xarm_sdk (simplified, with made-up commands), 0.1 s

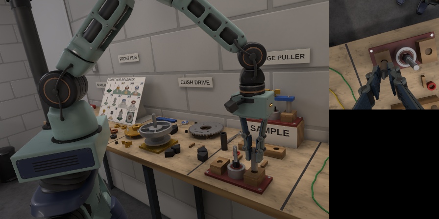R 536 -122 99, 0 1 -100, -64 77 1, 17. Base. Camera 255 -687 436, 8 96 -27, 98 -12 -14
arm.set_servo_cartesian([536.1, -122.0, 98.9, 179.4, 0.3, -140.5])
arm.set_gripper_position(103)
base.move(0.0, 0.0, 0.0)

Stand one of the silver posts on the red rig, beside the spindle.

arm.set_servo_cartesian([536.1, -122.0, 90.9, 179.5, 0.3, -140.4])
arm.set_gripper_position(0)
